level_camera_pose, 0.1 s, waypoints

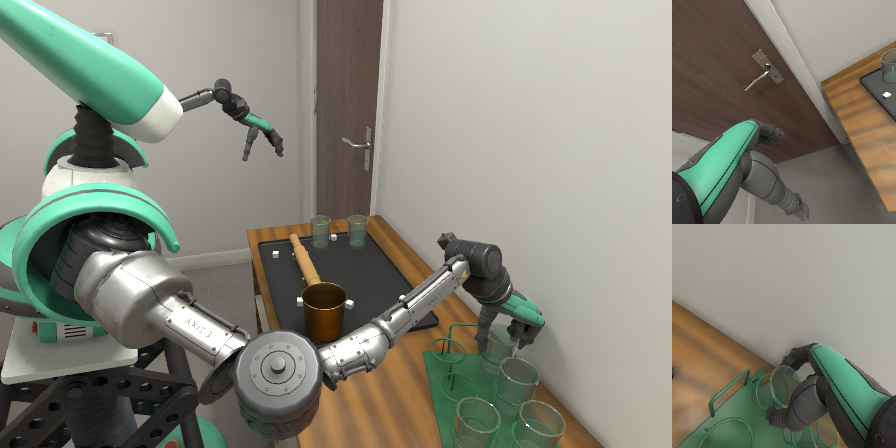R 305 497 557, 0 100 -1, 96 0 26, 55, tips 15 10 124, 24 81 125, 6 80 125, -10 43 56, -22 42 51. L -219 365 1233, 0 100 0, -85 0 -53, 96, tips 15 12 123, 21 -104 125, 4 -107 126, -13 -107 122, -28 -103 103. Base. Camera 1387, 1 44 90, 100 -2 0
R576624389500600499596500526055t500500500i500500500m500500500r500500500l500500500 L445591558500600500415500447096t500500500i500500500m500500500r500500500l500500500 B500500500

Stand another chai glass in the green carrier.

R576623389500600499596500527069t500494500i500508500m500509500r500499504l500499502 Lt500499500i500498500r500501500l500498499
